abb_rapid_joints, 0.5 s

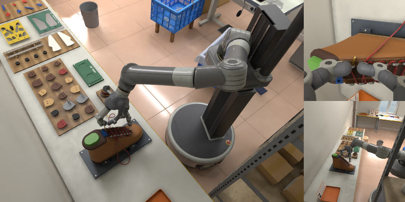R joints -62 70 -75 95 -53 -71 -47, 761 253 209, 50 33 -80, -75 -31 -59, 8, tips 0 -17 158, 30 125 157, 0 14 160, -30 124 157. Torso joints 865. Base. Camera 701 771 1128, -16 -55 -82, -98 21 5
MoveAbsJ [-61.6,69.6,-74.7,94.7,-53.0,-71.0,-47.4], vmax, fine, tool0;
g_MoveTo 7.7;
Set_thumb [0.0,-16.6,157.7];
Set_index [30.3,124.9,156.6];
Set_middle [0.0,14.4,160.3];
Set_ring [-30.3,124.0,157.2];
Set_torso [865.0];
Set_base [0.0,0.0,0.0];

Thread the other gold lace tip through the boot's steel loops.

MoveAbsJ [-60.0,71.0,-73.0,92.6,-51.9,-69.4,-46.6], vmax, fine, tool0;
g_MoveTo 8.3;
Set_thumb [0.0,-16.4,157.9];
Set_index [30.3,124.8,156.7];
Set_middle [0.0,14.3,160.1];
Set_ring [-30.3,124.3,157.0];
